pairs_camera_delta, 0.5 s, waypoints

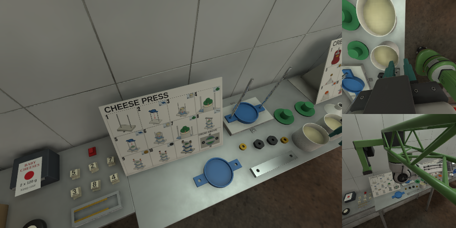R 609 85 590, 0 55 83, 50 72 -48, 27. Base. Camera 665, 0 -56 -83

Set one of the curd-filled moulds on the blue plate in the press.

position x=+0 y=+9 z=+16 | base forward=+0 left=+0 turn_left=+0.0
